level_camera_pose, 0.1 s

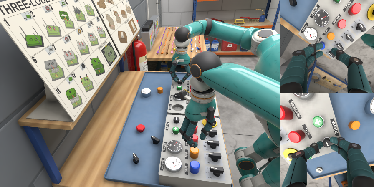R 169 526 933, -3 100 -5, -87 0 50, 18, tips 0 -19 145, 12 15 146, -12 17 146. L 136 447 429, 0 100 0, 89 0 45, 21, tips 0 20 145, 12 -18 147, -12 -19 147. Base. Camera 1435, -4 54 84, 100 8 0
R542631483497600495413500550018t500500500i500500500m500500500 L534612357500600500589500545021t500500500i500500500m500500500 B500500500

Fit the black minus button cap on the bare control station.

R537627484497600496414500551027t500494500i500509500m500506500
